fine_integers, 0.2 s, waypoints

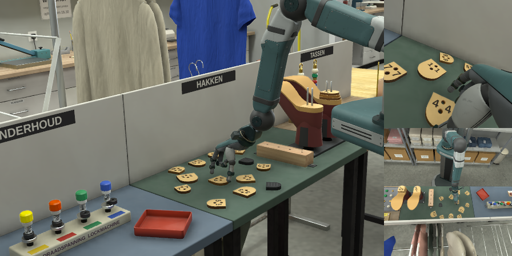R 506 331 829, -6 30 -95, 98 20 0, 50, tips 15 2 124, 15 91 125, 6 43 74. Base. Camera -924 1005 1440, 89 -36 -28, -39 -92 -4
50606,33081,82853,-18298,-22308,-2881,4979,1499,246,12446,1494,9109,12519,639,4342,7401,0,0,0

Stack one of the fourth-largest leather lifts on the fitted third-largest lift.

50740,33151,81938,-18291,-22303,-2880,4324,1496,676,12446,1494,8509,12519,640,4343,7412,0,0,-1
